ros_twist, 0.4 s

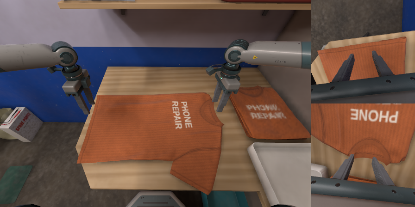R 552 -299 894, -12 -4 -99, 99 0 -12, 56. L 537 317 894, -12 0 -99, 99 0 -12, 56. Base. Head 0 50. Camera 133 0 1406, 64 0 -77, 0 -100 0

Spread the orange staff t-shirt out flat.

right_twist: {linear: {x: -0.139, y: 0.007, z: -0.022}, angular: {x: -0.12, y: -0.15, z: 0.00}}
right_gripper: {position: 0.056}
left_twist: {linear: {x: -0.141, y: -0.011, z: -0.021}, angular: {x: 0.01, y: -0.15, z: 0.00}}
left_gripper: {position: 0.056}
cmd_vel: {linear: {x: 0.000, y: 0.000}, angular: {z: 0.000}}
head: {pan: 0.00, tilt: 0.00}
